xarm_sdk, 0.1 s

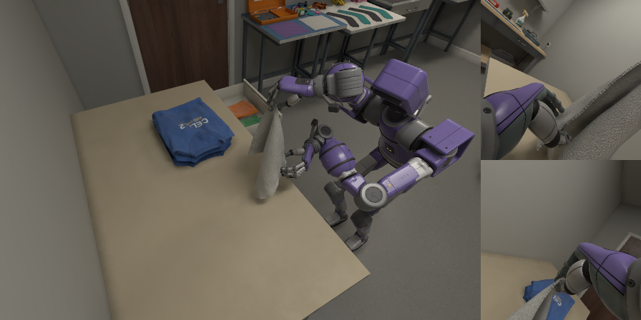R 677 -88 1196, 33 -37 -87, 58 -64 50, 0, tips 10 40 125, 19 49 125, 4 53 126, -13 47 122. L 633 -52 954, 94 -31 -17, -31 -95 0, 40, tips 15 -19 124, 21 -75 125, 4 -75 125, -13 -75 122. Base. Camera 1105 468 1697, -34 -60 -73, -88 48 2
right.set_servo_cartesian([677.4, -88.3, 1196.3, 150.0, 0.2, 42.2])
right.set_gripper_position(0)
right.move_thumb(10.3, 39.7, 124.8)
right.move_index(19.4, 49.3, 125.2)
right.move_middle(3.6, 52.7, 126.0)
right.move_ring(-12.8, 47.2, 121.7)
left.set_servo_cartesian([632.5, -52.3, 953.9, 179.5, -80.0, -17.6])
left.set_gripper_position(358)
left.move_thumb(15.1, -19.5, 124.1)
left.move_index(21.1, -74.8, 125.2)
left.move_middle(3.8, -75.1, 125.1)
left.move_ring(-13.0, -75.4, 121.9)
base.move(0.0, 0.0, 0.0)

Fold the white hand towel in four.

right.set_servo_cartesian([676.5, -88.3, 1196.3, 150.0, 0.2, 42.2])
right.set_gripper_position(5)
right.move_thumb(17.3, 65.2, 114.0)
right.move_index(19.5, 35.2, 118.9)
right.move_middle(4.6, 43.8, 121.6)
left.set_servo_cartesian([621.6, -48.7, 956.6, 179.6, -80.1, -17.7])
left.set_gripper_position(404)
left.move_thumb(15.2, -16.4, 124.1)
left.move_index(21.1, -77.1, 125.2)
left.move_middle(3.8, -77.2, 125.1)
left.move_ring(-13.0, -76.8, 121.9)
